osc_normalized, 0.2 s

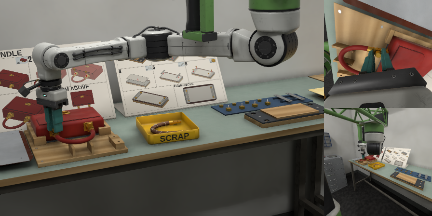R 737 521 57, 0 0 -100, 96 30 0, 21. Base. Camera -758 1048 563, 82 -50 -28, -53 -85 -4

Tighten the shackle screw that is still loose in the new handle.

[0.000, -0.006, 0.071, -0.002, 0.005, 0.025, 0.54, 0.000, 0.000, 0.000]
